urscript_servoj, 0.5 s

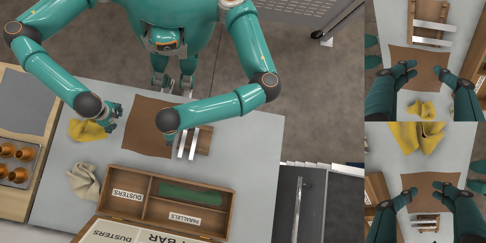R joints 103 53 -76 94 101 -90 -117, 489 -121 1013, -1 1 -100, -100 0 1, 29, tips 0 -24 145, 12 22 147, -12 22 146. L joints 102 50 -74 93 -81 91 68, 490 108 1011, 0 1 -100, 100 6 0, 32, tips 0 25 146, 12 -24 147, -12 -24 147. Torso joints 469. Base. Camera 577 162 1804, -16 -3 -99, -20 98 0
servoj([1.8021, 0.9300, -1.3318, 1.6375, 1.7665, -1.5638, -2.0460]) # right
rq_move(196) # right
set_thumb([0.000, -0.024, 0.145]) # right
set_index([0.012, 0.022, 0.147]) # right
set_middle([-0.012, 0.022, 0.146]) # right
servoj([1.7840, 0.8806, -1.2961, 1.6201, -1.4166, 1.5961, 1.1823]) # left
rq_move(189) # left
set_thumb([0.000, 0.025, 0.146]) # left
set_index([0.012, -0.024, 0.147]) # left
set_middle([-0.012, -0.024, 0.147]) # left
set_torso([0.469])
set_base([0.000, 0.000, 0.0000])

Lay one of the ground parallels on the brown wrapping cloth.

set_thumb([0.000, -0.024, 0.146]) # right
set_middle([-0.012, 0.023, 0.147]) # right
servoj([1.7620, 0.9109, -1.3108, 1.6262, -1.4234, 1.5674, 1.4565]) # left
rq_move(188) # left
set_thumb([0.000, 0.026, 0.146]) # left
set_index([0.012, -0.025, 0.147]) # left
